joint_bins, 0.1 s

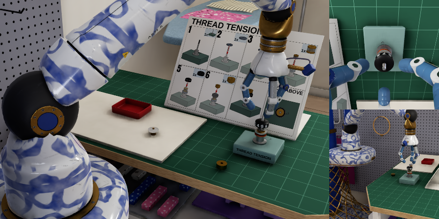R joints 36 48 26 72 -21 65 -159, 590 -207 129, 0 0 -100, -87 50 0, 47, tips 0 -32 146, 27 16 147, -27 16 147. Torso joints 444. Base. Camera -349 -438 551, 80 43 -42, 49 -87 2

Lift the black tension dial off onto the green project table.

128 130 127 130 127 125 129 83 128 128 128 128 128 128 128 128 128 128 128 128 128
